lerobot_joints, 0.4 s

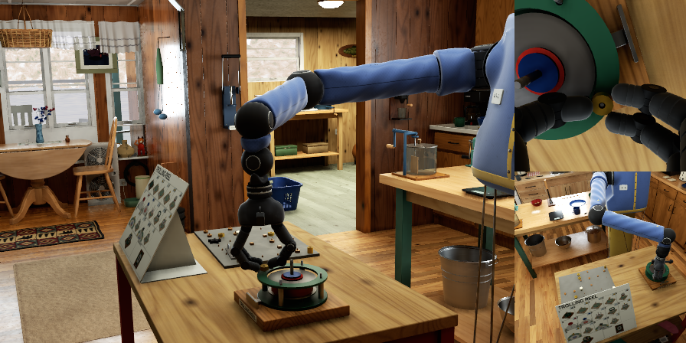R joints 85 11 -96 77 -82 -1 168, 819 69 934, -4 2 -100, 98 -21 -4, 14, tips 0 -19 158, 15 20 161, -15 16 159. Torso joints 797. Base. Camera 1014 1394 1396, -13 -98 -17, -99 14 -3
{"j1.pos": 85.4, "j2.pos": 11.3, "j3.pos": -95.8, "j4.pos": 77.4, "j5.pos": -82.3, "j6.pos": -0.7, "j7.pos": 168.4, "grip.pos": 9, "thumb_x.pos": 0.0, "thumb_y.pos": -18.7, "thumb_z.pos": 157.7, "index_x.pos": 15.2, "index_y.pos": 20.0, "index_z.pos": 161.2, "middle_x.pos": -15.2, "middle_y.pos": 16.1, "middle_z.pos": 158.5, "t1.pos": 797.0, "forward.pos": 0.0, "left.pos": 0.0, "turn_left.pos": 0.0}

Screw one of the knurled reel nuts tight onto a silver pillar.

{"j1.pos": 89.0, "j2.pos": 10.0, "j3.pos": -102.0, "j4.pos": 77.7, "j5.pos": -79.0, "j6.pos": 3.3, "j7.pos": 139.3, "grip.pos": 9, "thumb_x.pos": 0.0, "thumb_y.pos": -18.2, "thumb_z.pos": 157.7, "index_x.pos": 15.2, "index_y.pos": 19.1, "index_z.pos": 161.2, "middle_x.pos": -15.2, "middle_y.pos": 16.5, "middle_z.pos": 158.5, "t1.pos": 797.5, "forward.pos": 0.0, "left.pos": -0.1, "turn_left.pos": 0.0}
